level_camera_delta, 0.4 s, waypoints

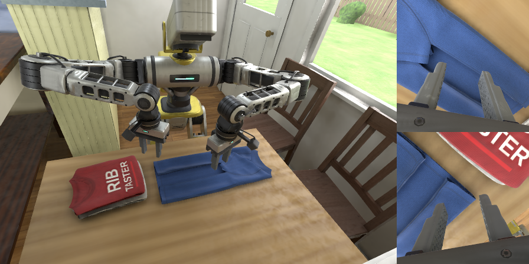R -114 503 489, 0 100 1, -96 0 28, 42. L 116 504 460, 0 100 0, -74 0 -67, 42. Base. Camera 1395, 6 64 77, 100 -9 0

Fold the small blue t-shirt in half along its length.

R513522514497448499500 L440506468502534501500 B500500500
